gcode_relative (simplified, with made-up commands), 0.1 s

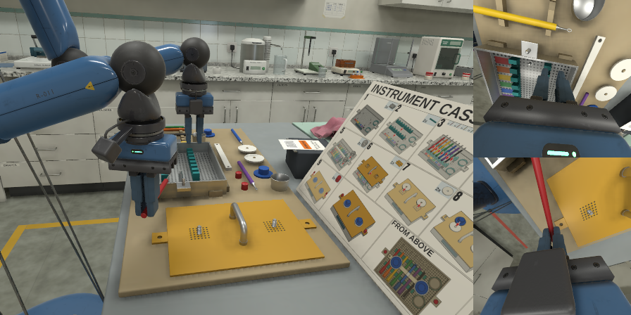R 369 -252 71, 0 0 -100, 95 -30 0, 9. L 485 99 68, -1 0 -100, 100 0 -1, 18. Base. Camera 395 -731 355, 23 90 -38, 97 -23 6

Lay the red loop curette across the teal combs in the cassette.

T1 G91 G1 X-0.3 Y19.5 Z-0.4 A0.0 B0.1 C-3.9 S0.0
T2 G91 G1 X17.3 Y15.8 Z0.0
